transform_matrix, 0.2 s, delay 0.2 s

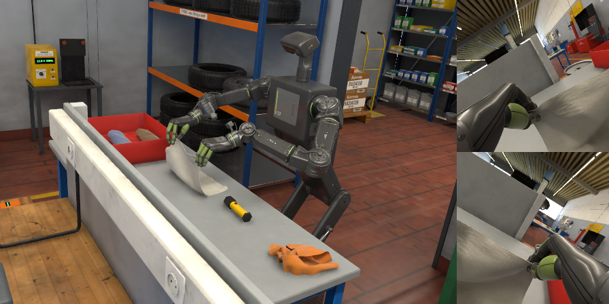R 609 -117 1002, 48 18 -86, 87 0 49, 0, tips 13 42 125, 22 50 125, 4 51 126, -13 46 122, -28 49 109. L 608 113 1001, 47 -18 -86, -88 1 -48, 0, tips 15 -38 126, 22 -50 125, 3 -49 126, -12 -47 122, -28 -49 110. Base. Camera 1431 1526 1670, -52 -77 -36, -84 53 8
right matrix: -0.086 0.873 0.481 0.609 0.984 0.000 0.176 -0.117 0.154 0.488 -0.859 1.002; gripper: 0.000; thumb: 0.013 0.042 0.125; index: 0.022 0.050 0.125; middle: 0.004 0.051 0.126; ring: -0.013 0.046 0.122; little: -0.028 0.049 0.109
left matrix: -0.099 -0.876 0.472 0.608 -0.983 0.012 -0.183 0.113 0.155 -0.482 -0.862 1.001; gripper: 0.000; thumb: 0.015 -0.038 0.126; index: 0.022 -0.050 0.125; middle: 0.003 -0.049 0.126; ring: -0.012 -0.047 0.122; little: -0.028 -0.049 0.110
base: 0.000 0.000 0.000

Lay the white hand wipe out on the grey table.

right matrix: -0.087 0.866 0.492 0.623 0.985 0.002 0.171 -0.118 0.148 0.500 -0.853 0.987; thumb: 0.018 0.072 0.111; index: 0.019 0.033 0.118; middle: 0.005 0.042 0.121
left matrix: -0.096 -0.869 0.486 0.622 -0.984 0.009 -0.179 0.113 0.152 -0.495 -0.855 0.985; thumb: 0.018 -0.072 0.110; index: 0.019 -0.032 0.117; middle: 0.005 -0.041 0.122; ring: -0.012 -0.048 0.122; little: -0.028 -0.049 0.109
